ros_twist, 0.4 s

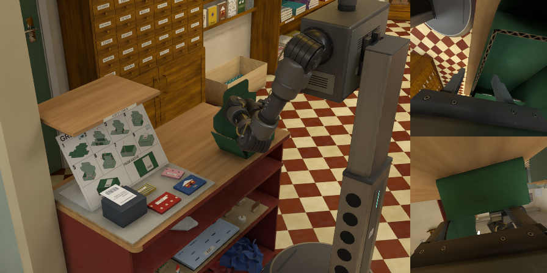R 443 -92 80, 2 97 -24, -100 2 1, 110. L 362 1 40, -2 -42 -91, 100 -2 -1, 60. Base. Camera -655 1751 1213, 52 -69 -50, -80 -60 0

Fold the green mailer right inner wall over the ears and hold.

right_twist: {linear: {x: 0.000, y: 0.000, z: 0.000}, angular: {x: 0.00, y: 0.00, z: 0.00}}
right_gripper: {position: 0.110}
left_twist: {linear: {x: 0.004, y: 0.029, z: 0.058}, angular: {x: 0.01, y: -0.01, z: -0.02}}
left_gripper: {position: 0.060}
cmd_vel: {linear: {x: 0.000, y: 0.000}, angular: {z: 0.000}}
